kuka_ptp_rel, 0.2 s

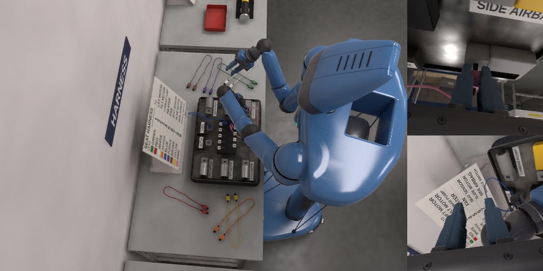R joints 37 7 129 45 -107 -106, 480 -331 351, 63 38 -68, -76 8 -65, 28. L joints -47 44 35 29 -95 -121, 356 -241 138, -53 -14 -83, 24 -97 1, 13. Torso joints 845. Base. Camera 172 714 1986, 18 -36 -91, -94 -34 -4

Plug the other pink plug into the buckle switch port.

R: PTP_REL {A1 0.02, A2 -0.02, A3 0.07, A4 0.02, A5 -0.03, A6 0.02}
L: PTP_REL {A1 -0.04, A2 -0.19, A3 0.37, A4 0.01, A5 -0.13, A6 0.12}
L: GRIP(0.0)
